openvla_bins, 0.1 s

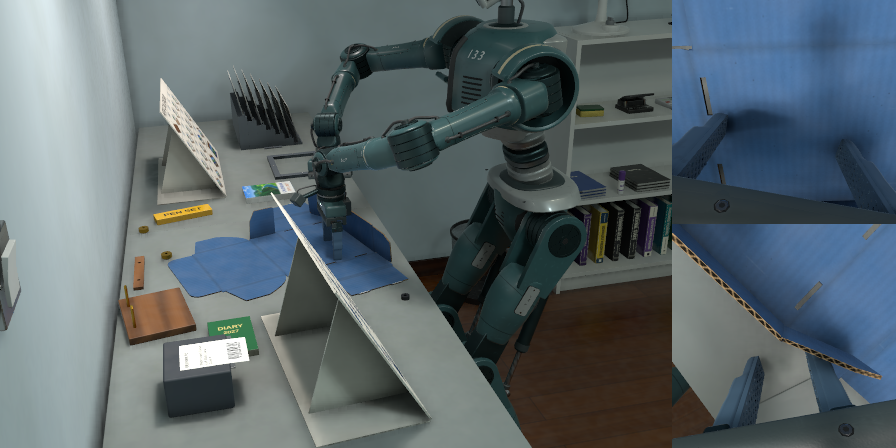R -9 -51 1998, 6 97 25, -99 3 12, 39. L -9 50 1812, 3 92 40, -22 -38 90, 100. Base. Camera 786, -4 -92 -40

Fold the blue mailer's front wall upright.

119 130 125 132 149 136 93 127 124 124 129 127 128 140 128 128 128
